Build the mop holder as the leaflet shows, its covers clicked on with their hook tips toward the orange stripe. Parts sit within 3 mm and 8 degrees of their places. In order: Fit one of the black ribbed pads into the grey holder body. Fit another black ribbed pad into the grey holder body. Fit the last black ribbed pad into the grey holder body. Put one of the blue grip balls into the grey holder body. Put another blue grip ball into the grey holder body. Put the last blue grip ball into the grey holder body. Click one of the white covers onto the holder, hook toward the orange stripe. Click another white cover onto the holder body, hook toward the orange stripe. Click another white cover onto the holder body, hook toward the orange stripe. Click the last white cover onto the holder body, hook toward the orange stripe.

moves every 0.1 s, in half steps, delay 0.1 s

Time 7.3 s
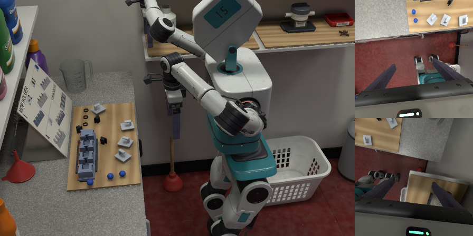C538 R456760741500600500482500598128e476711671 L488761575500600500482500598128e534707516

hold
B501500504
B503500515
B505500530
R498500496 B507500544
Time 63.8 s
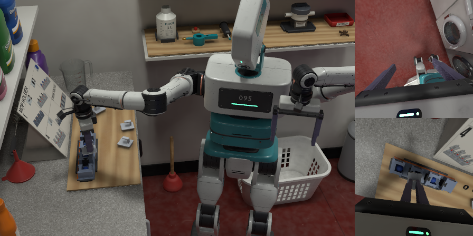C538 R401809596500600501472499596013e472731572 L593761553500600500402500518128e664707575

R484516498498520500500
R492510498
hold
R500500500
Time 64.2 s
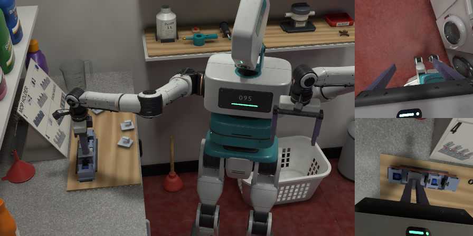C538 R398811596500600500486500599013e468734573 L593761553500600500402500518128e664707575

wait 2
R498502500
R498506502
R498508502
R498508502
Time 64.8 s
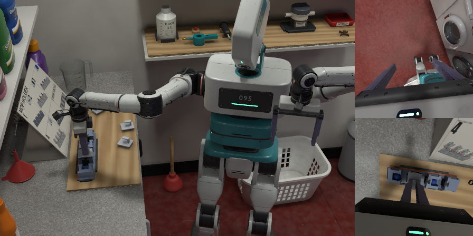C538 R398812596500600500485500599013e468734573 L593761553500600500402500518128e664707575

R500506500
R500506500
R500506500
hold
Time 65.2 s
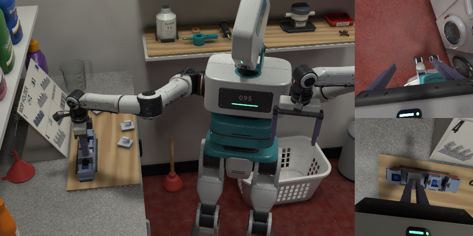C538 R397813596500600500485500599013e468735573 L593761553500600500402500518128e664707575

hold
hold
R500506500
R500512500
R500514500
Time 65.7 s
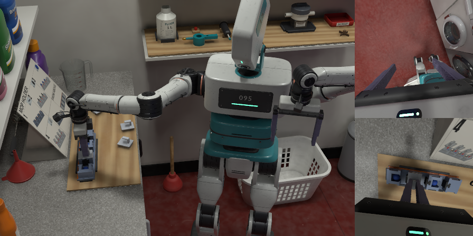C538 R397814596500600500485500599013e468736573 L593761553500600500402500518128e664707575

R500518500
R500524500
R500528500
hold
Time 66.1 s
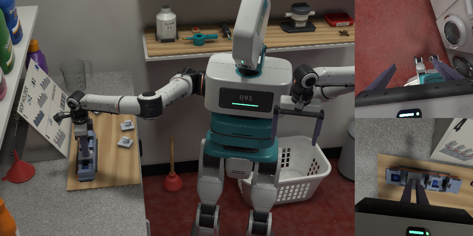C538 R397815596500600500485500599013e468736573 L594761553500600500402500518128e664707575

hold
R500518500
R500510500
R500502500
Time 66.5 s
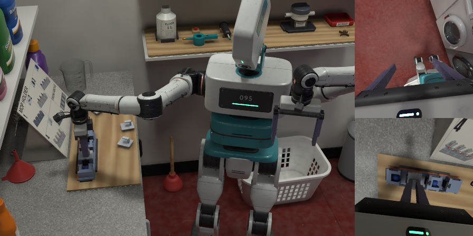C538 R397815596500600500485500599013e467736573 L594761553500600500402500518128e664707575

R500496500
R500494500
hold
hold
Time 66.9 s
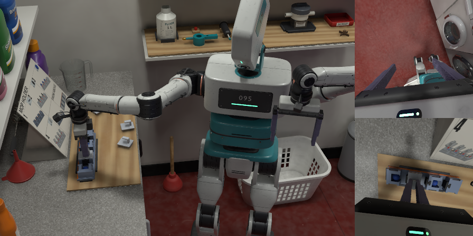C538 R397814596500600500485500599013e468736573 L593761553500600500402500518128e664707575

hold
R500502500
R500504500502502500511
hold
R500502500
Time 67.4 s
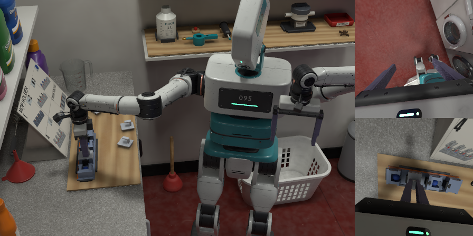C538 R397815596500600500486500599013e468736573 L593761553500600500402500518128e664707575

hold
hold
R500500500
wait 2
R500482500
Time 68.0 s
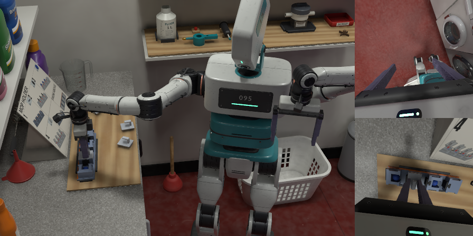C538 R397815596500600501486500599024e468736572 L593761553500600500402500518128e664707575

R502462500500504500506
R508440506500510500500
R520430516500516500500
R542442532500520500500e532462500
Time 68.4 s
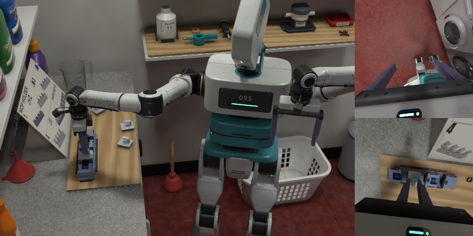C538 R398807597500600500490500599029e469733573 L593761553500600500402500518128e664707575

R562462547500520500500
R574480555500520500500
R579494559500520500500
R579502559502520498500
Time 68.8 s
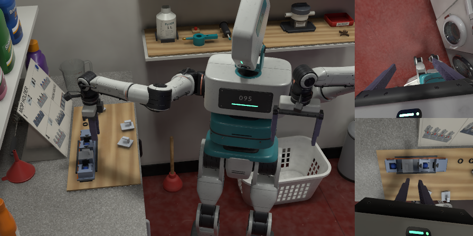C538 R410798606499600500505500600030e478726572 L593761553500600500402500518128e664707575

R579504559502520498500
R577514559502520498500
R570528553500520498500e514500496
R550550540502518498500e502510494
